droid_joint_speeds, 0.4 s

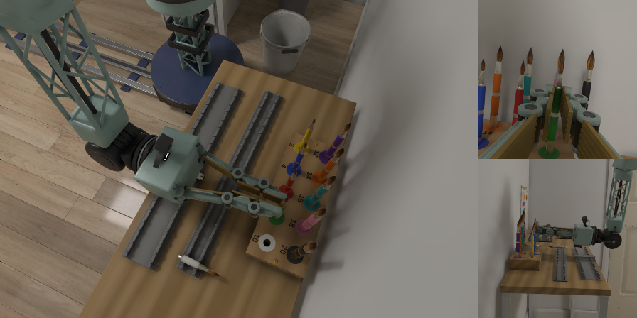R joints -20 71 99 112 91 9, 744 598 936, 2 100 8, 100 -2 0, 11. Torso joints 164. Camera 882 595 1427, -36 -15 -92, -37 93 -1

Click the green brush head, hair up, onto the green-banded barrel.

[0.00, 0.02, -0.01, 0.00, 0.00, 0.00, 1.00, 0.000]
